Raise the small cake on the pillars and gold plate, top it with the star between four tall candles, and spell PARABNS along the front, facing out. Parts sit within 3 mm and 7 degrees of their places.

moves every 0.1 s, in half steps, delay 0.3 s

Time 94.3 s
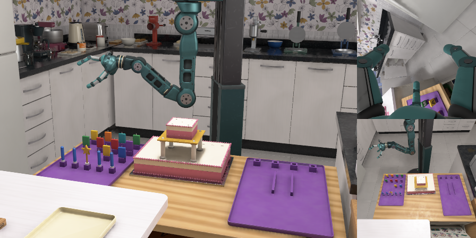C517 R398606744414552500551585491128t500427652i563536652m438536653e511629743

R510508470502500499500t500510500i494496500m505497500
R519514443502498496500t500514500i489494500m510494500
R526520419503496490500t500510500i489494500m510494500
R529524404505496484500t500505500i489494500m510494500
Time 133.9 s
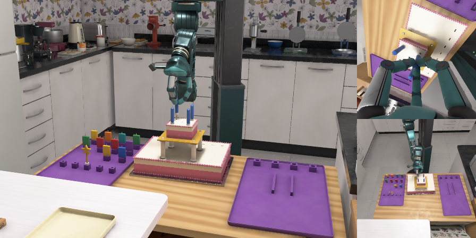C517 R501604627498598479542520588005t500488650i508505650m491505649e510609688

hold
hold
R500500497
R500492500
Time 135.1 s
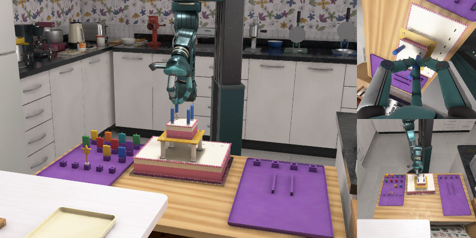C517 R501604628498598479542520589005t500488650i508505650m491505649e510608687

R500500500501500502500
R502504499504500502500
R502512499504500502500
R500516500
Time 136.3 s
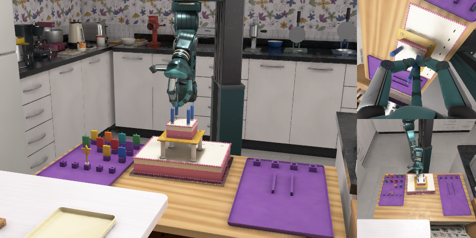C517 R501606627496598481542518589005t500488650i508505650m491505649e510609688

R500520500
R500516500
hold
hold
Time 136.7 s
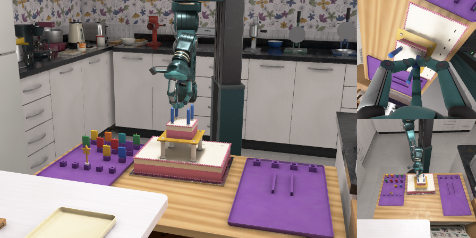C517 R501608628496598481542519589005t500488650i508505650m491505649e510610690

Rt500522486i475484479m526484479
Rt500508496i490494494m510494494
Rt500499500i500500501m500500501
Rt500499500i501500500m499500500
Rt500499500i501501500m499501500
Rt500499499i501501499m499501499
Rt500497499i503502499m497501499
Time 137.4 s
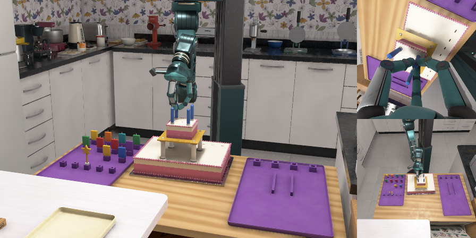C517 R501609628496598481542519589008t500486650i510506650m490506650e510611691

hold
R500500500t500499500i502501500m498501500
Rt500498502i504503502m496502502
R500494500t500497502i505503502m495503502
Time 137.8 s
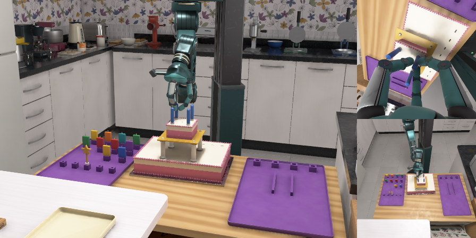C517 R501610627496598482542518589013t500483649i512507649m488507649e510611691

R500466500t500497502i505503502m495503502
R497438500t500497501
R486438498500502500500t500498501i502501501m498501501
R468456497502506499500
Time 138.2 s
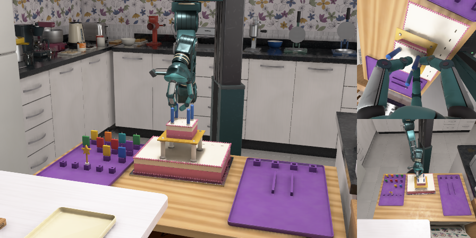C517 R501609628496598482542518589022t500480651i516509651m483510651e510609689

R440488494503512498500
R417514491504520495500
R406534489504528495500
R403544489505532494500
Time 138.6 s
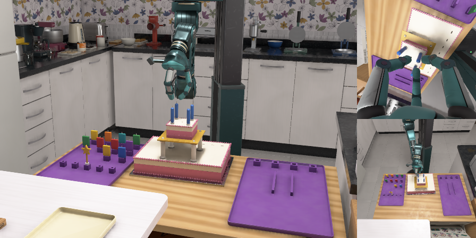C517 R498598627496598482544518588027t500478652i519511652m481511652e508604682

R406552489506534495500
R407554491506534495500
R407554491505534496500
R406552489505534496500
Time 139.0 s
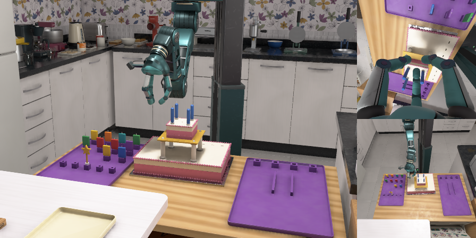C517 R476605624498599487563512577027t500478652i519511652m481511652e496603684

R407552488505536496500
R407552488505536496500
R407552488506534498500
R407552488506534498500
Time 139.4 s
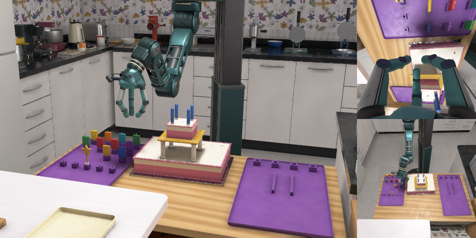C517 R456617622499600492581505559027t500478652i519511652m481511652e487602685

R407550488506532501500
R410548488504530502500
R424542490503522500500
R441532492501512502500
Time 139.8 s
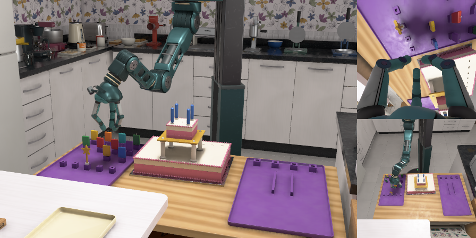C517 R438627620501600497592501539027t500478652i519511652m481511652e481597683

R462520494
R478512497
R490504497498500501500
R496502498
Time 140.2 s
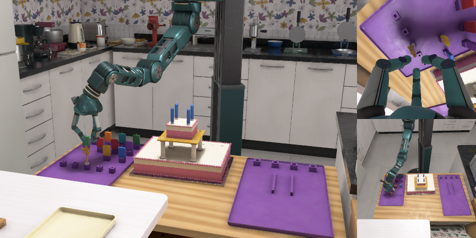C517 R420637618500600500597499523027t500478652i519511652m481511652e471584679

hold
hold
hold
hold
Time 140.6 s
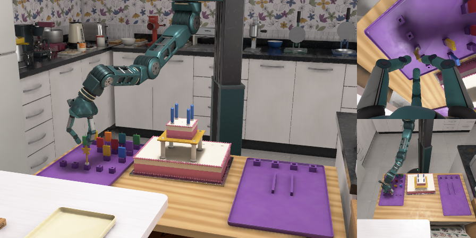C517 R418638618500600500597500523027t500478652i519511652m481511652e470582678

R502522499t500505500i496498500m504498500
R502542499502500499500i492495500m508495500
R500540500t500505500i496498500m505497500
R500524500t500505500i496498500m504498500
Rt500505500i497498500m503498500
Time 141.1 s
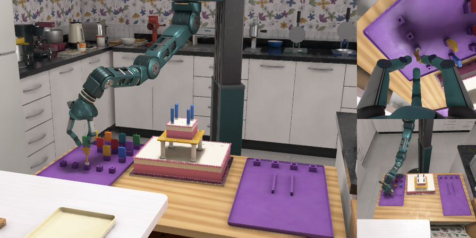C517 R418642618500600500597500523023t500480652i517510652m483510652e470582678

Rt500511494i485491491m514492491
R500500500t500521486i472484478m527484479
Rt500522485i469482474m529483476
Rt500517489i470483477m524486481
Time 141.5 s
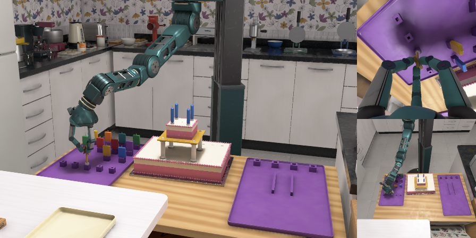C517 R418646618500600500597500523009t500487652i512507653m490506651e470581678

Rt500517489i467481474m525486479
R500494500t500517488i467481473
R500490500
R500492500t500516489i468481474m524486479
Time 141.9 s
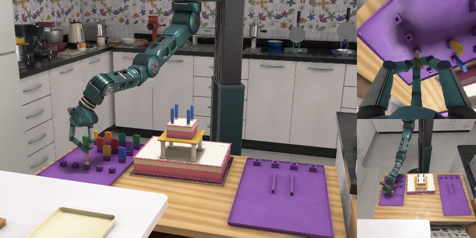C517 R418646618500600500597500523003t500493648i513507652m494504649e470581677

hold
hold
hold
R500496500
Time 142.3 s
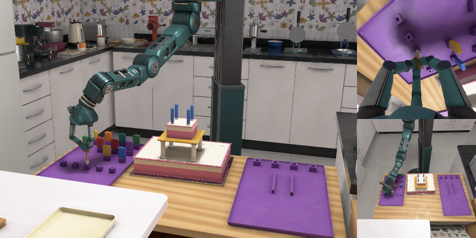C517 R418645618500600500597500523002t500493648i513508652m494503648e470581678

R500488500e501490502
R500474500e500474500
R500462500e500464500
R498452501e501464502
R500454503e501466502
R501460502e501464502
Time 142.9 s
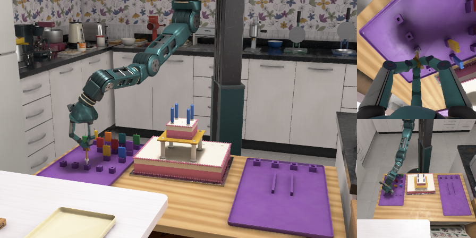C517 R418642617500600500597500523002t500493648i513508652m494503648e470578678

R500462500e500460500
R500460500e500460500
R500458500e500460500
R500462500e500460500
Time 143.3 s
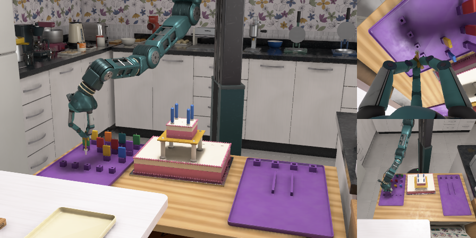C517 R418632618500600500597500523002t500493648i513508652m494503648e470571678

R500464500e500462500
R500464500e500464500
R500464500e501464502
R500464500e501464502
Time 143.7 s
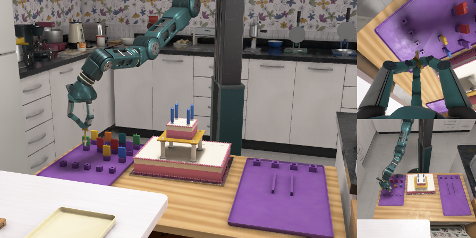C517 R418622618500600500597500523002t500493648i513508652m494503648e470560678

R500464500e501464502
R501466502e500464500
R501466502e500460500
R500476500e500460500
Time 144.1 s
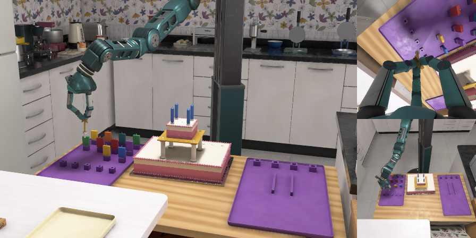C517 R418615618500600500597500523002t500493648i513508652m494503648e470554678

R500488500e500476500
hold
hold
hold
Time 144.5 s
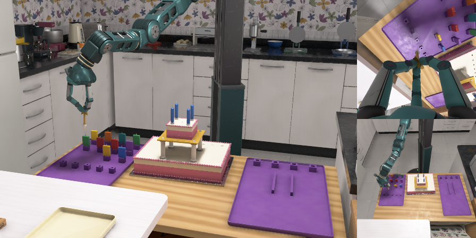C517 R418608618500600500597500523002t500493648i513508652m494503648e470545678

hold
R508488501
R523476500
R553470500500498500500
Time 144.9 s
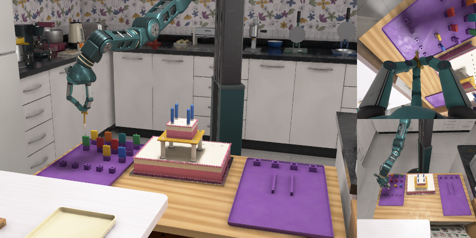C517 R418608618500600500597500523002t500493648i513508652m494503648e470545678

R582470498502498499500
R600472499
R608470500504498499500
R610472498
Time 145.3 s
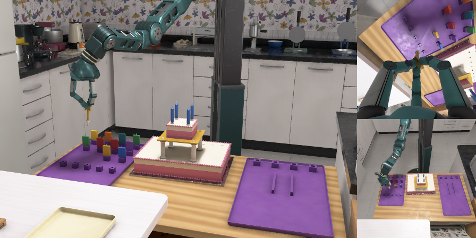C517 R424604618500600500597500524002t500493648i513508652m494503648e474551679

R610472498504498499500
R608474500
R607474498504498499500
R609474497
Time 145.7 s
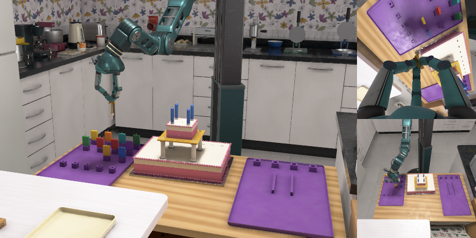C517 R449597617500600502597499525002t500493648i513508652m494503648e489561680

R610474498503498498500
R610478498503498498500
R610484498504500499500
R609496497504498499500
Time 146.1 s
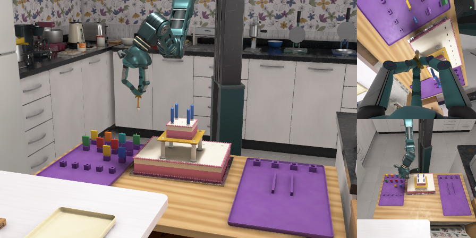C517 R473592617500600504597499526002t500493648i513508652m494503648e501562679

R602512497
R576532500
R546546500502500499500
R520540500
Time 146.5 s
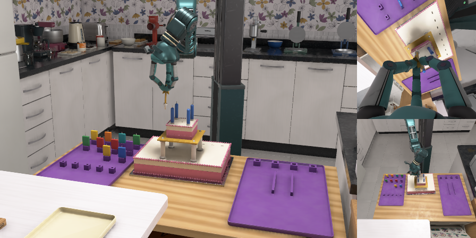C517 R497590617500600506596498527002t500493648i513508652m494503648e513562678

R506526501
R498514501
hold
hold
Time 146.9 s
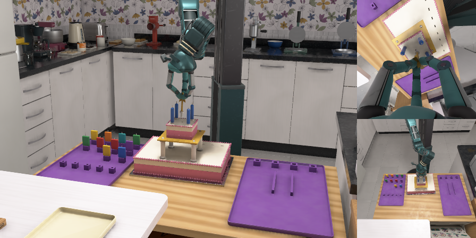C517 R506598617501600507596497527002t500493648i513508652m494503648e516564680

R500500500
hold
hold
hold
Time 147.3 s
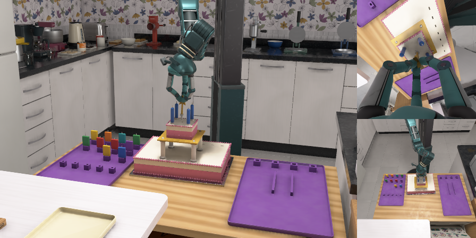C517 R505599617501600507596497527002t500493648i513508652m494503648e516564680

R499500498496502495500
R500500497492506493500
hold
R499500498
R499500498
